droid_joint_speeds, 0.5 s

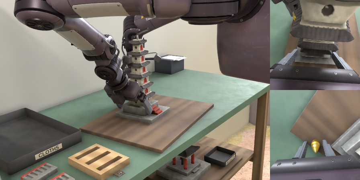R joints 88 -7 -137 31 -60 37 -102, 646 -89 848, 0 0 -100, -87 49 0, 48. L joints 91 38 -119 97 -28 6 76, 517 33 868, 16 -55 -82, -96 -28 0, 110. Torso joints 745. Base. Camera -252 654 1249, 74 -60 -31, -64 -76 -5

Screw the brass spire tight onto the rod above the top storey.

[0.00, 0.00, 0.00, 0.00, 0.00, 0.00, 0.00, 0.81, 0.00, 0.00, 0.00, 0.00, 0.00, 0.00, 0.00, 0.22, 0.000, 0.000, 0.000, 0.000]
